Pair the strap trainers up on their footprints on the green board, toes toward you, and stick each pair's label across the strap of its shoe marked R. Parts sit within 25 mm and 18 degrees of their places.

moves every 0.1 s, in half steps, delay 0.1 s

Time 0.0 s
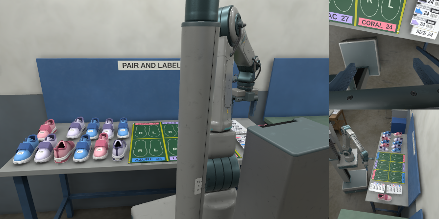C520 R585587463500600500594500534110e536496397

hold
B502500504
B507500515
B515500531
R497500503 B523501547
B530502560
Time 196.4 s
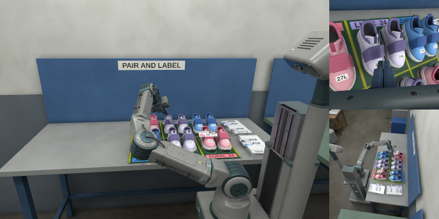C520 R505613540546574549589457482000e480601428

hold
hold
hold
R500522520500504490500
R500544539501508486500
R497546540499498504500
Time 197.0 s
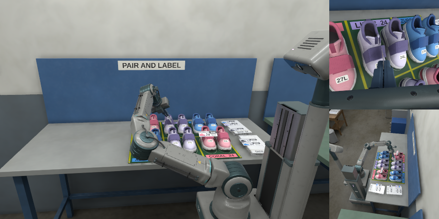C520 R505615541547573549588456481000e479603430

R501524525498484528500e514462501
R501508513499474543500e526426485
R497512512498472545500e532420487
R498512510497474542500e539418492
R498512510497476540500e541422501
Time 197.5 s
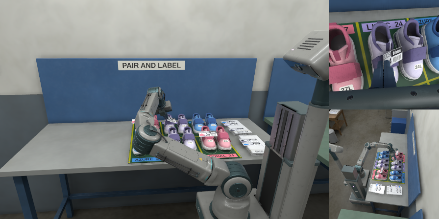C520 R505622548525581552596475493000e483595431

R496514509497476540500e546426506
R496512507496478536521
R499508504497486524500
hold
hold
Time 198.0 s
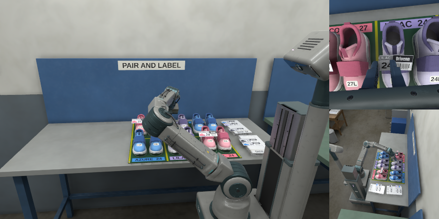C520 R505625550489585551599505512021e493578433

hold
hold
hold
R492500498500500500479
R486498497501502496500
R493490492502516474500
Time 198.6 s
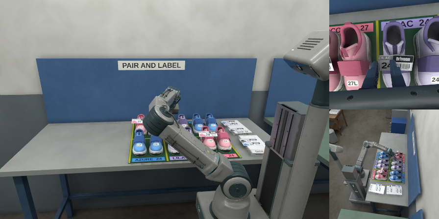C520 R504625550489585551599506512017e494578433

R505480489505530450500e439592487
R507476485505536440500e436610494
R509476486504534444500e450604505
R512476482505532450500
R509480479504528454500
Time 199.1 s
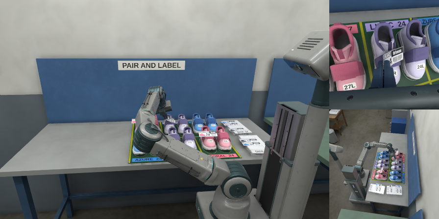C520 R504621547530580552595470491000e482597431

R505494489503518470500
R503510505500506490500
R501518513498490516500
R499516514497478534500e517444487
R499510512496474544500e526424485
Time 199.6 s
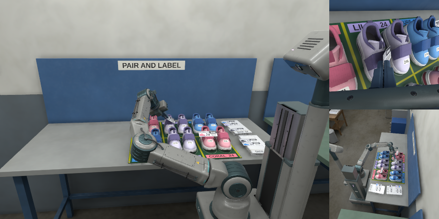C520 R505621546550572549586454480000e479606433

R499510512496474544500e533418489
R498512510497474542500e540416497
R496514509497474540500e543422499
R496514509497476540500e548424507
R496512507496478536521e548432513
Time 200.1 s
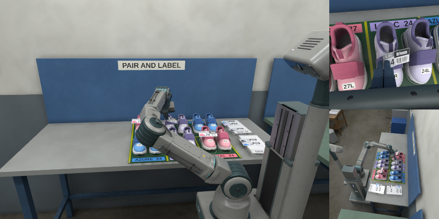C520 R505624549509585553599488502000e487587431

R499506504499486524500
hold
hold
hold
hold
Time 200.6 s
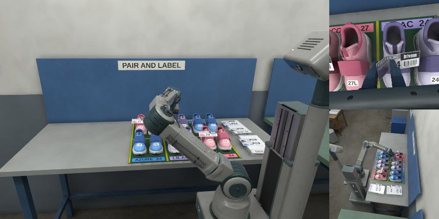C520 R504625550488585551599506513021e494577433

R500506502498500500486
R499512504
R499512504
hold
R500502500
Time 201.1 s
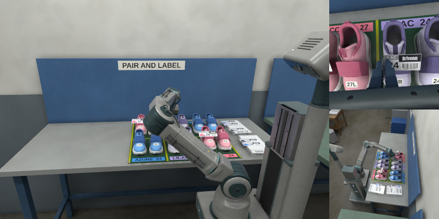C520 R504627550488585551599506513004e494578434

hold
R500502500
hold
R500502500
hold
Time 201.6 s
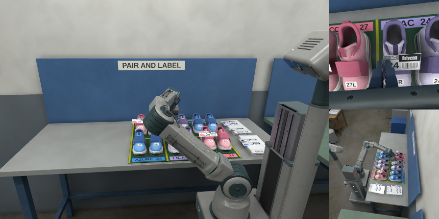C520 R504627550488585551599506513004e494578434

hold
hold
hold
R500500502
R500502502
hold
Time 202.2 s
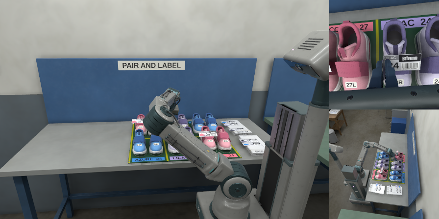C520 R504628550489585551599506513004e494578434

hold
hold
hold
hold
R500504500
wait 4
R500498500
R500492498
R500490498
hold
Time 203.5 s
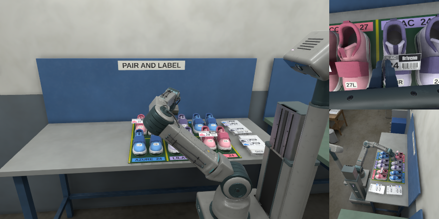C520 R504627550489585551599506513004e494578434

hold
hold
R500504500
R502508500
hold
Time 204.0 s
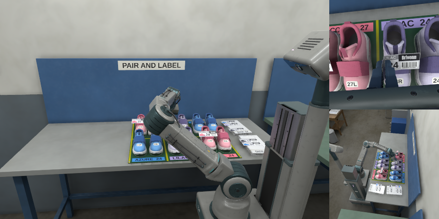C520 R504627550489585551599506513004e494577434

hold
R500500500
R500502500
hold
hold
